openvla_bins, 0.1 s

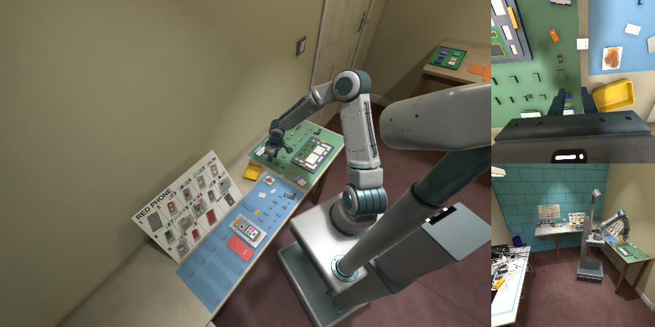R 144 -29 1172, 0 57 82, -65 63 -43, 30. Base. Camera 985, -8 -61 -79

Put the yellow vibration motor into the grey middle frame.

137 112 139 127 130 127 70 128 128 128
